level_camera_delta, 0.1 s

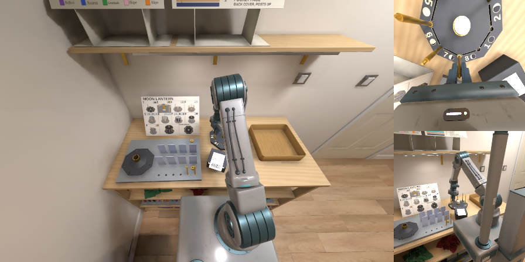R 135 702 603, 0 100 0, 53 0 -85, 9. Base. Head -1 49. Camera 811, 0 75 66, 100 0 0

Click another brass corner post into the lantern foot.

R500506500500500500491 E500500
